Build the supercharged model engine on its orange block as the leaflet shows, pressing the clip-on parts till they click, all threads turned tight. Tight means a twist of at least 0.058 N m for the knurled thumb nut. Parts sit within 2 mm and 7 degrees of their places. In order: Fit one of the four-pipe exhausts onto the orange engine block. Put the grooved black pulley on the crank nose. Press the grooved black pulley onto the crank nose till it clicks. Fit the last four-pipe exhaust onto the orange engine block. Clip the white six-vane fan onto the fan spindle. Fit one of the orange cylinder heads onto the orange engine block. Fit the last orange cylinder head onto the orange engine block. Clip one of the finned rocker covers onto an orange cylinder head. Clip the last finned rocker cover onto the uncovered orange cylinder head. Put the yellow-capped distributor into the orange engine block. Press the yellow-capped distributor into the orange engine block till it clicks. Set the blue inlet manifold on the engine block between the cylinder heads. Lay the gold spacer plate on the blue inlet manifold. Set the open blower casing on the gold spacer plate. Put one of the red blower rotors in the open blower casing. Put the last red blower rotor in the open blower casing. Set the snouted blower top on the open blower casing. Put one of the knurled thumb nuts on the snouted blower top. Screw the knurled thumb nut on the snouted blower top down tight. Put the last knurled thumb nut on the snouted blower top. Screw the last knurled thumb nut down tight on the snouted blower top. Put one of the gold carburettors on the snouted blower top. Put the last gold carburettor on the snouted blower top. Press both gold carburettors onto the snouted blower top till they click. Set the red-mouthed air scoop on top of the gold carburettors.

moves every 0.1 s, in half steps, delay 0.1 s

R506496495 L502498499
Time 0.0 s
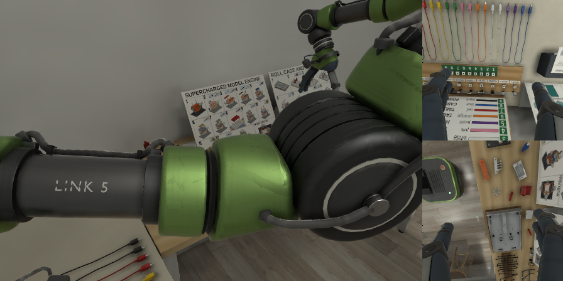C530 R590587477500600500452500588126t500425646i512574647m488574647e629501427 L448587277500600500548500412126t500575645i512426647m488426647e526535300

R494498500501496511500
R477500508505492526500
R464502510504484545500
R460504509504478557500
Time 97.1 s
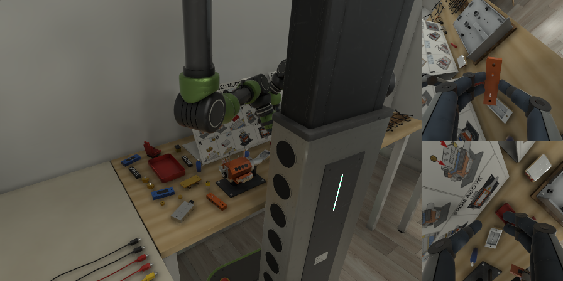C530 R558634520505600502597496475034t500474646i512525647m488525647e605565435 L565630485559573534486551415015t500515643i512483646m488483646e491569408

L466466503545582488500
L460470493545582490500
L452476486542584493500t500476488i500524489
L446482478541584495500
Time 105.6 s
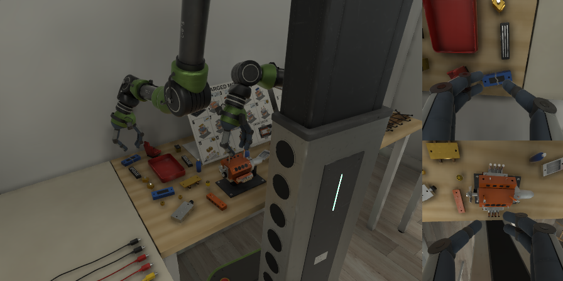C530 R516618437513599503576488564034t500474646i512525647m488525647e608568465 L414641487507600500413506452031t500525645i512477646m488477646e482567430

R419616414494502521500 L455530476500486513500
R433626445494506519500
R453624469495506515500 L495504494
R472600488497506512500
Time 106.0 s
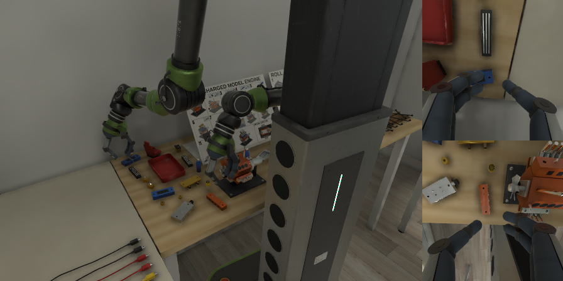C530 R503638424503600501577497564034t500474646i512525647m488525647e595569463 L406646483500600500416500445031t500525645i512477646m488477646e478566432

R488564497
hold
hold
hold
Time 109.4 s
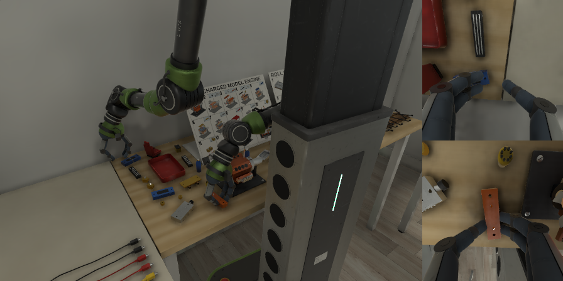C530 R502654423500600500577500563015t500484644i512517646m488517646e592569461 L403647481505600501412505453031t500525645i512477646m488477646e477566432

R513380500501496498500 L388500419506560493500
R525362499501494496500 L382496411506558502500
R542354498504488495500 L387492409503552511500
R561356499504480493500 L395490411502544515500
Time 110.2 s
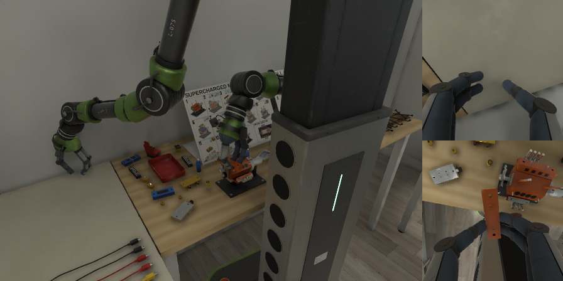C530 R514618423503600505562494578015t500484644i512517646m488517646e603569465 L371646457503600500400503501031t500525645i512477646m488477646e465564427

R481504544542436512500
R455502560554446514500
R456476556556460508500 L502498499499500502500
R473454544552470501500
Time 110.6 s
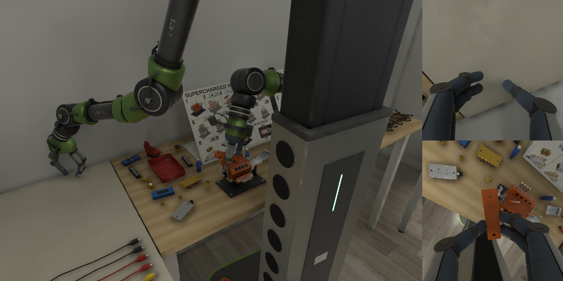C530 R511617430492596526534478592015t500484644i512517646m488517646e602569465 L369646455501600500400501503031t500525645i512477646m488477646e463564426

R491454524537482496500
hold
R503486505
hold
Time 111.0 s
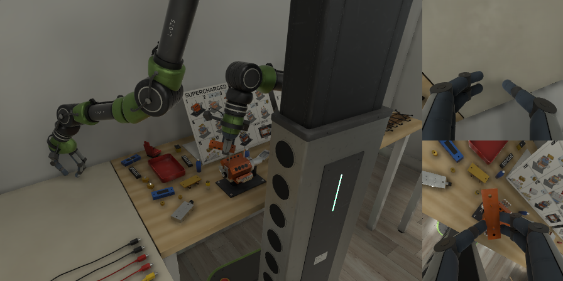C530 R508611435489590543524460589015t500484644i512517646m488517646e596569463 L369646455500600500400500503031t500525645i512477646m488477646e464564426

L502498499
hold
B499499501
B494492505
B486480512
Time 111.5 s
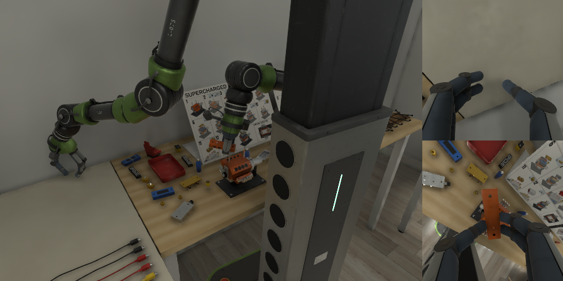C530 R509611435490589544524460588015t500484644i512517646m488517646e596569463 L369646455500600500400500503031t500525645i512477646m488477646e464564426

B479468519
B477464522
B479469519
Rt500525487i500476489m500475488 B487482511
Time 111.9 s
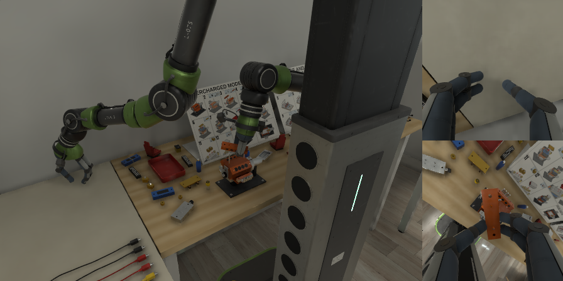C530 R521611431488589543519460589015t500484644i512517646m488517646e607569463 L381646444500600500400500499031t500525645i512477646m488477646e478564419

hold
hold
hold
hold
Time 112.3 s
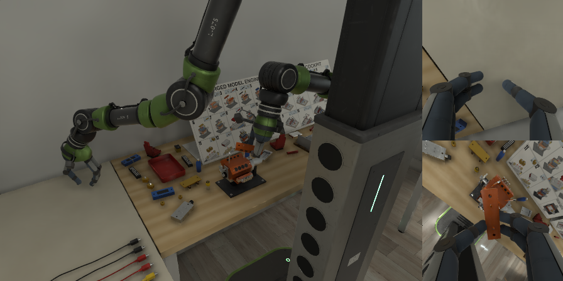C530 R527611430486589543518460590015t500484644i512516646m488516646e611569463 L387646440500600500400500497031t500525645i512477646m488477646e482563417

hold
hold
hold
hold
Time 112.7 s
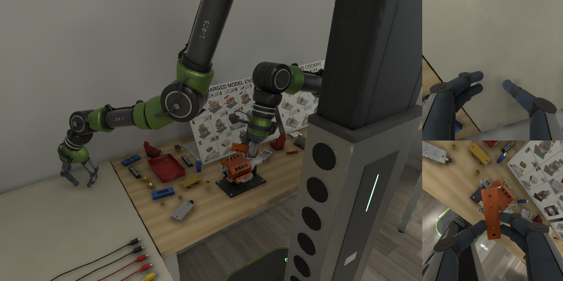C530 R526611430487589543518460590015t500484644i512516646m488516646e611569463 L386646440500600500400500497031t500525645i512477646m488477646e483564417

hold
hold
hold
hold
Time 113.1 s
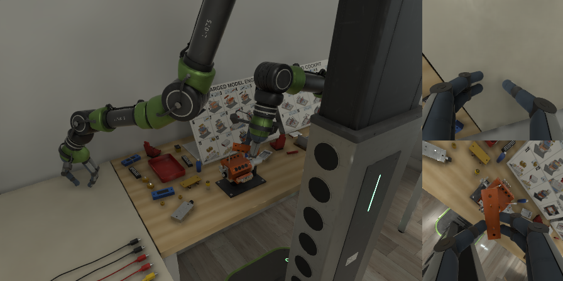C530 R526611430487589543518460590015t500484644i512516646m488516646e611569463 L386646440500600500400500497031t500525645i512477646m488477646e482564417

hold
R506502502502496501500 L504496499
R505524510515480498500
R506548523528460496500
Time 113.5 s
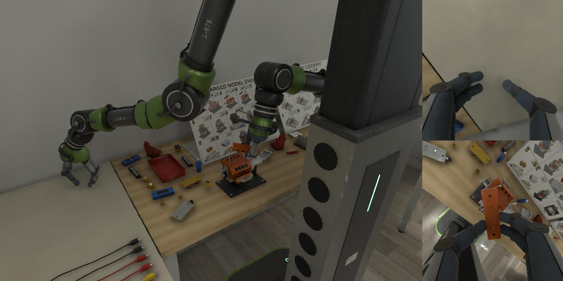C530 R526611430486589543517459590015t500484644i512516646m488516646e611569463 L386646440500600500400500497031t500525645i512477646m488477646e482564417

R511568528542442491500
R516574532547432489500
R521576529548428487500
R521574529546428484500
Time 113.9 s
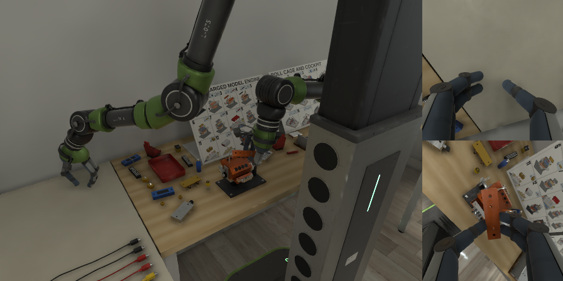C530 R527620434477581554494444583015t500484644i512516646m488516646e612569464 L386646440500600500400500497031t500525645i512477646m488477646e482564417

R510566530535444487500
R500556529522464490500
R496536522510482495500t500525488i500476488
R496520513
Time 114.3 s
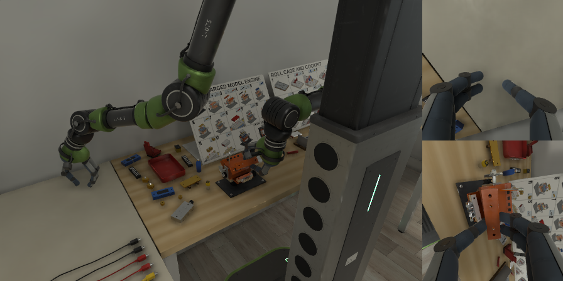C530 R528630439464571560466430563015t500484644i512516646m488516646e613569465 L386646440500600500400500497031t500525645i512477646m488477646e482564417

hold
hold
hold
hold
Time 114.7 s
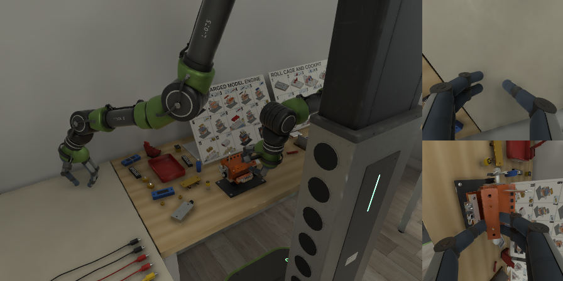C530 R527633441463571560463429560015t500484644i512516646m488516646e613569465 L386646440500600500400500497031t500525645i512477646m488477646e482564417

R499502502499500502500
R497506503
R496508505
R496508505499500502500
hold
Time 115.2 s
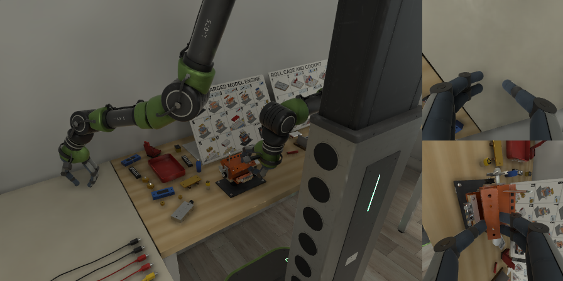C530 R527633441463571560463429560015t500484644i512516646m488516646e613569464 L386646440500600500400500497031t500525645i512477646m488477646e482564417

R502504501
R504502501
hold
R503500503
hold
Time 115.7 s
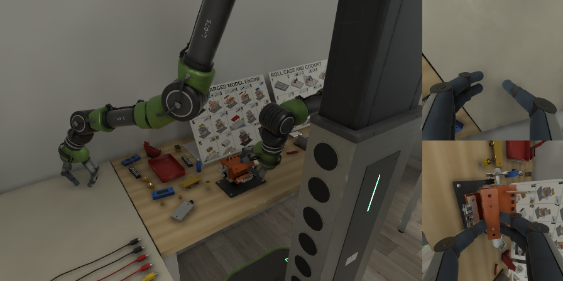C530 R526634442462571560464429561015t500484644i512516646m488516646e613569465 L386646440500600500400500497031t500525645i512477646m488477646e482564417

R501500502
R499500502
R499504504
R499506504
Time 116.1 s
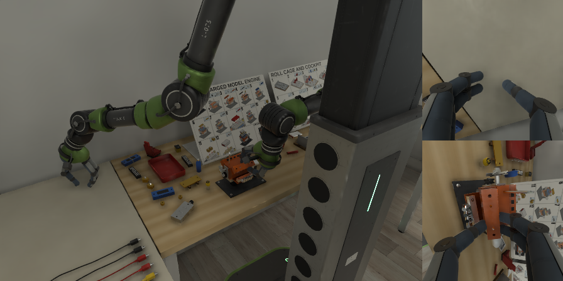C530 R526634442462571560464429561015t500484644i512516646m488516646e613569465 L386646440500600500400500497031t500525645i512477646m488477646e482564417

hold
hold
R502502501
hold
hold
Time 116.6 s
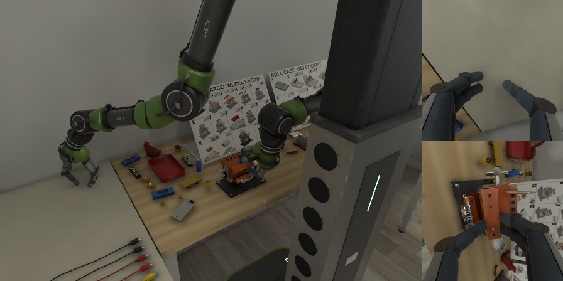C530 R526635443462571560464429561015t500484644i512516646m488516646e613569464 L386646440500600500400500497031t500525645i512477646m488477646e482564417

hold
R502502501
R501504502
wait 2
R502502501
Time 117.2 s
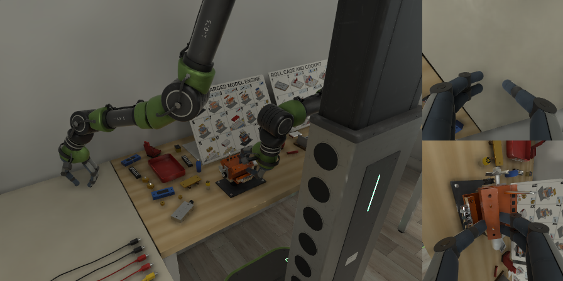C530 R526636443462571560464429561015t500484644i512516646m488516646e613569464 L386646440500600500400500497031t500525645i512477646m488477646e482564417

Rt500524488m500475487
hold
hold
Rt500513495i500487495m500487495 L520500518501494496500
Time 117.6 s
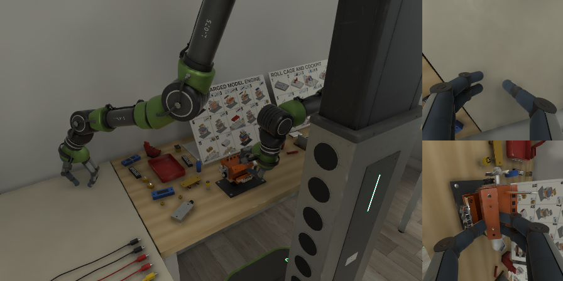C530 R526636443462571560464429561015t500484644i512516646m488516646e613569464 L386646440500600500400500497031t500525645i512477646m488477646e482564417

Rt500501500i500500501m500500501 L541502539502486492500
Rt500499500i500502500m500502500 L568504566501476488500
R502498499t500498500i500503500m500503500 L587502582502468486500
R509488490t500497500i500503500m500503500 L602498592500458487500
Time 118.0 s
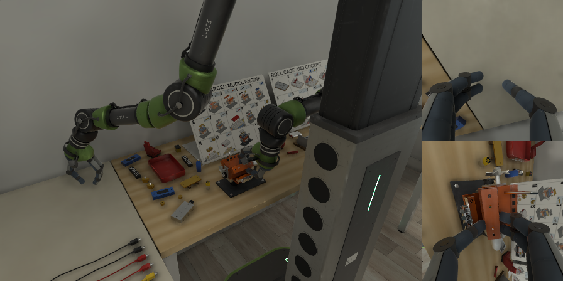C530 R526636443462571560464429561019t500482645i512518647m488518647e613569464 L390647445504600501400504491031t500525645i512477646m488477646e484564419

R516476482i500502500m500502500 L609492597498450491500
R536464477 L614486594497442497500
R556462481t500498500i500502500m500502500 L610480586494438505500
R583474508i500502500m500502500 L598488572494440513500
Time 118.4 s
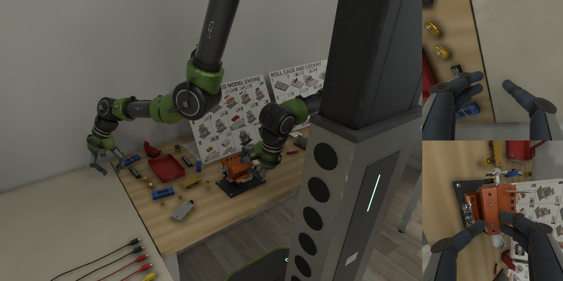C530 R527633441462571560464429561024t500479645i512521646m488521646e614569465 L406646459509600502406509468031t500525645i512477646m488477646e490565422

R599488537t500498500 L579498557493448517500
R603496555502500501500t500498501 L552504536496464513500
R592498554i500501500
R564496538
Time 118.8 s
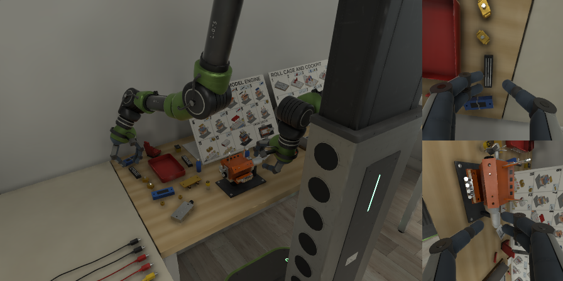C530 R540630444462571560464429561028t500477645i512522646m488522646e624568473 L419645469501600500419501442031t500525645i512477646m488477646e495566424

hold
hold
hold
R502500499
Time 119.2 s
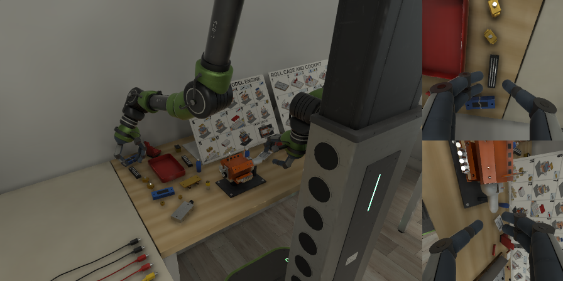C530 R548630449462570560464429560030t500476646i512523646m488522646e631566478 L421646470500600500421500439031t500525645i512477646m488477646e496566424

hold
L502502499
L502522499
L502542499
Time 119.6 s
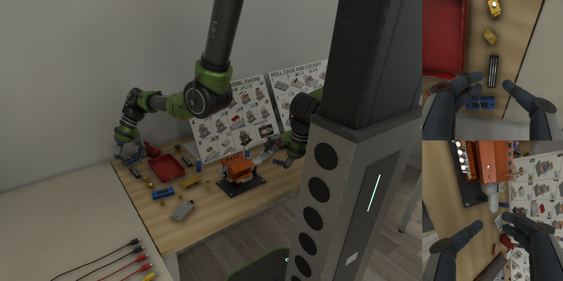C530 R548630449462570560464429560030t500476646i512523646m488522646e631566479 L421646470500600500421500439031t500525645i512477646m488477646e496566424

L501554498
L500554500
L500544500
L502532499
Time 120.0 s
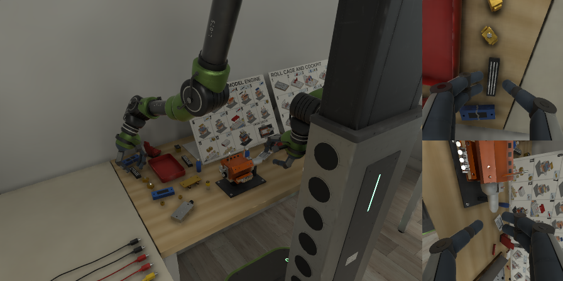C530 R548630449462570560464429560030t500476646i512523646m488522646e631566479 L420654470500600500421500439031t500525645i512477646m488477646e494566426

L502518499
hold
hold
hold
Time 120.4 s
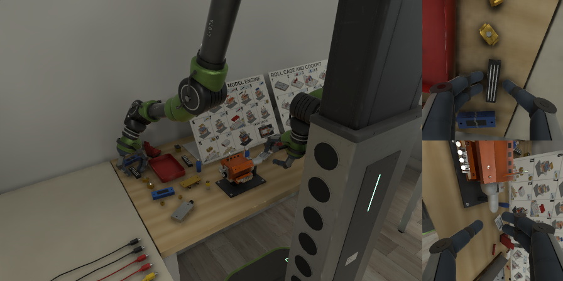C530 R548630449462570560464429560030t500476646i512523646m488522646e631566479 L421657470500600500421500439031t500525645i512477646m488477646e492565428

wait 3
L501500498
hold
hold
Lt500501501
hold
hold
Lt500493500i500508500m500507500
Lt500488500i500511500m500511500
Li500511501m500511501
Lt500492497i500505498m500505498
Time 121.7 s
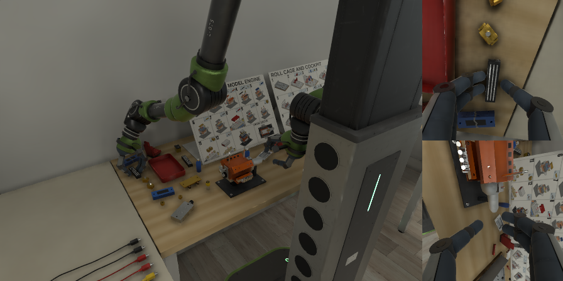C530 R548630449462570560464429560030t500476646i512523646m488522646e631566479 L420657470500600500421500439020t500519646i512482646m488482646e492565428

Lt500483491i500513494m500513494
Lt500473485i500520490m500520490
L502490501t500474485i500521490m500521490
L502472499t500474486i500522490m500522490
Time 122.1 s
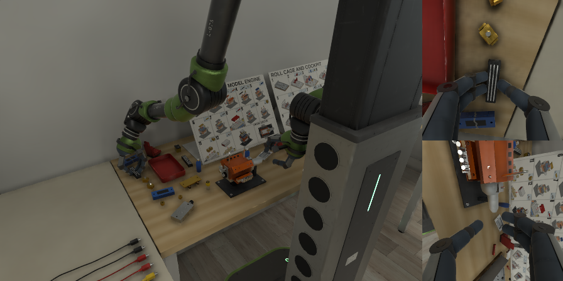C530 R548630449462570560464429560030t500476646i512523646m488522646e631566479 L420657470500600500421500439013t500515644i512485646m488485646e492565428

L515450505499506496500t500474486i500523489
L542430514497514489500m500523489
L581426524495526480500
L618432532494538469500
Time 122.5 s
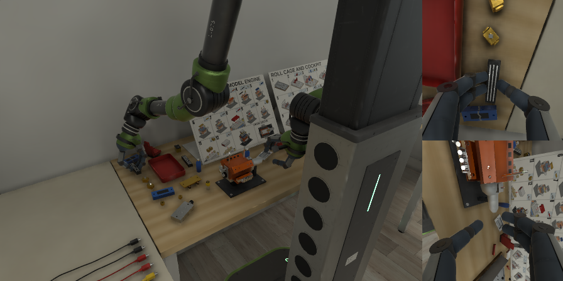C530 R548630449462570560464429560030t500476646i512523646m488522646e631566479 L422652471502600500419501441012t500514644i512485646m488485646e495566426

L646444535493550460500
L662450531493560454500
L670454523493566452500
L673456513494572450500
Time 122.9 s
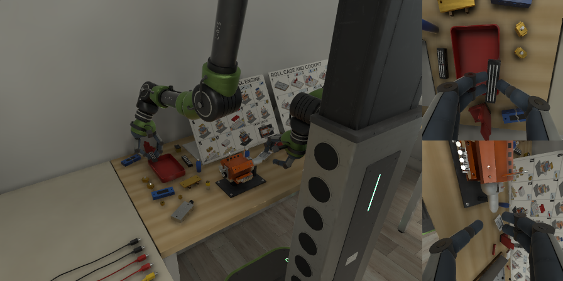C530 R548630449462570560464429560030t500476646i512523646m488522646e631566479 L442642476518598494409514460012t500514644i512485646m488485646e502568421

L674456503494578450500
L669456493494582450500
L663458483496584451500
L653462474496586451500
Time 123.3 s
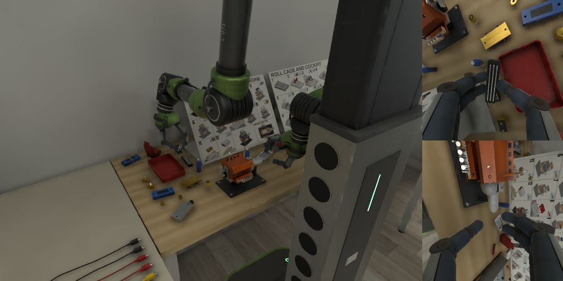C530 R548630449462570560464429560030t500476646i512523646m488522646e631566479 L469635477537591479407537496012t500514644i512485646m488485646e509569416

L645464467498586451500
L635468460499588454500
L624476455500586456500
L615488448500586456500
